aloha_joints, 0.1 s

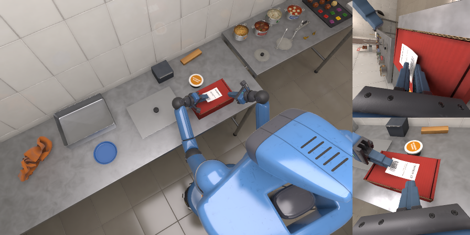R joints 11 2 136 29 -97 155, 509 -193 161, 65 36 -67, 48 -88 0, 0. L joints -10 25 85 57 -89 24, 582 -62 106, 5 -86 -50, -3 50 -87, 13. Torso joints 656. Base. Camera -3 386 1496, 36 -15 -92, -43 -90 -2
[-0.171, 0.432, 1.480, 1.002, -1.550, 0.413, 0.14, 0.197, 0.033, 2.378, 0.501, -1.688, 2.697, 0.00, 0.656, 0.000, 0.000, 0.000]

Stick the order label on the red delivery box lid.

[-0.150, 0.426, 1.492, 1.009, -1.570, 0.407, 0.14, 0.197, 0.033, 2.379, 0.501, -1.688, 2.698, 0.00, 0.656, 0.000, 0.000, 0.000]
